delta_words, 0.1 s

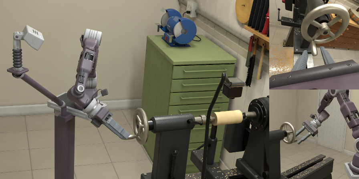R 17 864 1569, 78 61 -11, 28 -50 -82, 44. Camera 1915, 3 39 92, 100 -7 0

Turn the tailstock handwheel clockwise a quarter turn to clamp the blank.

R right 19 down 14 near 3 tipaway 0 close 4
